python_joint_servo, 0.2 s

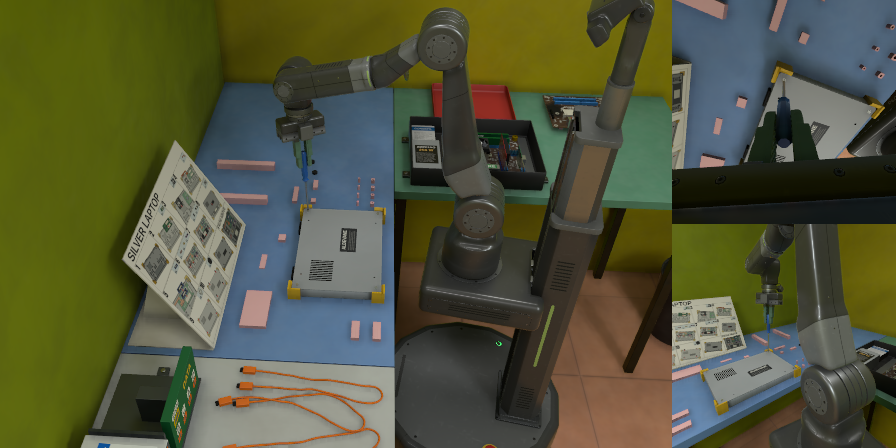R joints -2 24 82 7 80 -126, 502 -20 174, -9 12 -99, -80 -60 0, 13. Torso joints 374. Base. Camera 95 1314 1151, 18 -74 -65, -97 -24 0
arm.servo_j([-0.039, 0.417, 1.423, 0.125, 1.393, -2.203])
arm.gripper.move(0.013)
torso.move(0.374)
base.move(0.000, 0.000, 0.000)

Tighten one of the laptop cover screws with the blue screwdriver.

arm.servo_j([-0.040, 0.422, 1.420, 0.124, 1.387, -2.201])
arm.gripper.move(0.004)
